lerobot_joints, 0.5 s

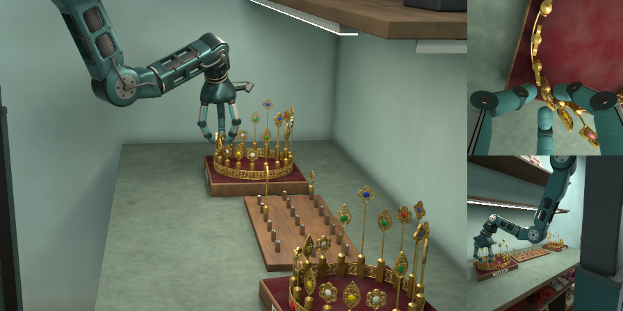R joints -31 16 95 25 -83 131, 436 253 101, 8 -6 -100, -15 -99 5, 23, tips 0 -20 153, 17 10 153, -17 10 152. Torso joints 799. Base. Camera 305 -1393 534, 10 95 -28, 100 -9 1
{"j1.pos": -31.0, "j2.pos": 15.5, "j3.pos": 95.3, "j4.pos": 25.3, "j5.pos": -82.8, "j6.pos": 131.0, "grip.pos": 16, "thumb_x.pos": 0.0, "thumb_y.pos": -19.8, "thumb_z.pos": 153.1, "index_x.pos": 17.0, "index_y.pos": 9.8, "index_z.pos": 152.7, "middle_x.pos": -17.4, "middle_y.pos": 10.0, "middle_z.pos": 152.4, "t1.pos": 798.6, "forward.pos": 0.0, "left.pos": 0.0, "turn_left.pos": 0.0}

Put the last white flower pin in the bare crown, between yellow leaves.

{"j1.pos": -31.8, "j2.pos": 17.0, "j3.pos": 103.4, "j4.pos": 25.3, "j5.pos": -92.2, "j6.pos": 133.5, "grip.pos": 14, "thumb_x.pos": 0.0, "thumb_y.pos": -18.7, "thumb_z.pos": 153.3, "index_x.pos": 16.5, "index_y.pos": 9.8, "index_z.pos": 152.8, "middle_x.pos": -16.5, "middle_y.pos": 8.9, "middle_z.pos": 151.9, "t1.pos": 798.6, "forward.pos": 0.1, "left.pos": 0.0, "turn_left.pos": 0.0}
